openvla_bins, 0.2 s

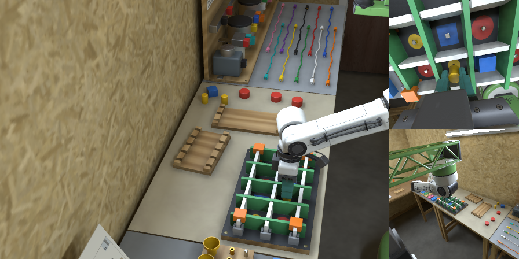R 258 169 1471, 5 81 58, 26 -57 77, 22. Base. Camera 1081, -4 -81 -59

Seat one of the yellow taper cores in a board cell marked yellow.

128 135 133 128 128 128 0 128 128 128
